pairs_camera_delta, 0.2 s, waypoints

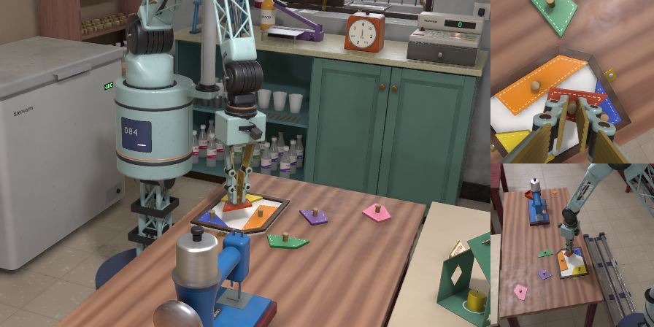R -23 87 1888, -5 94 35, -88 13 -46, 14. Camera 851, 4 -93 -36

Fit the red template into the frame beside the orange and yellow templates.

position x=+37 y=-15 z=+45 rotation rx=+0.1 ry=+15.6 rz=+5.6 grip=-14
